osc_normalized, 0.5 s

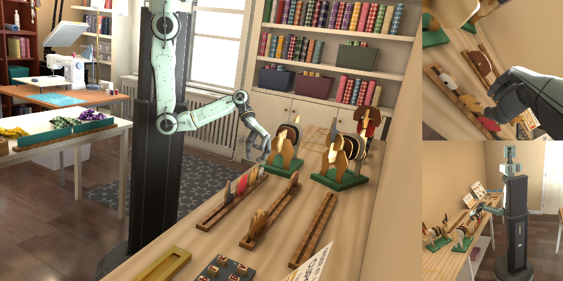R 242 408 141, 34 -22 -92, 55 83 0, 27, tips 19 33 149, 31 79 150, 8 79 150, -13 48 80. Base. Camera 1537 -10 632, -94 16 -31, 13 99 11

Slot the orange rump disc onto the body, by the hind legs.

[0.084, -0.026, -0.125, 0.002, 0.002, -0.082, 0.53, 0.000, 0.000, 0.000, 0.000, 0.000, 0.000, 0.000, 0.000, 0.000, 0.000, 0.000, 0.000, 0.000, 0.000, 0.000]
